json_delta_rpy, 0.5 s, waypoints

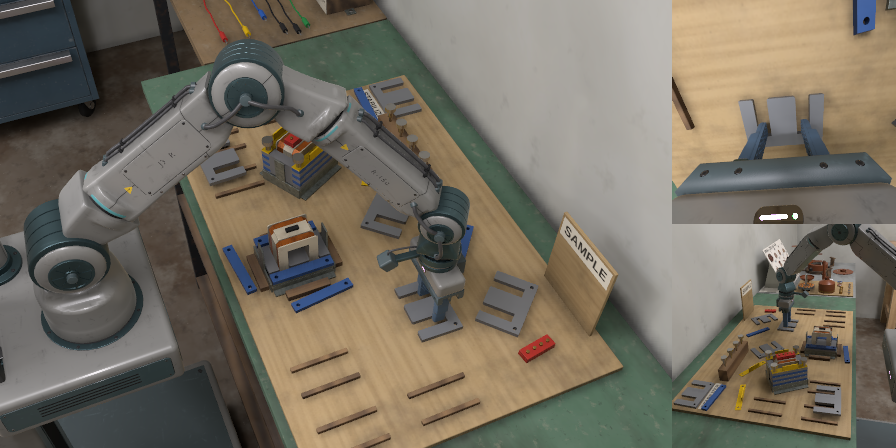R 593 -188 32, 0 0 -100, 3 100 0, 47. Base. Camera 143 -849 1138, 25 61 -76, 92 -39 -1

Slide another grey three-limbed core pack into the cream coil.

{"arm": {"position": {"x": 0.1, "y": -0.1, "z": -7.0}, "rotation": {"roll": 0.0, "pitch": -0.1, "yaw": 0.1}}}
